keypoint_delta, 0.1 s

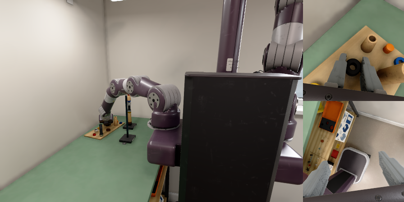R 473 216 739, -30 90 32, 93 20 31, 94. L -339 476 1145, -16 68 71, 98 0 22, 29. Base. Camera 504, 0 25 97, 100 0 0

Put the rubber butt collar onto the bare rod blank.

R500500500500500500500500500 L500493499495500500504499502 B500500500
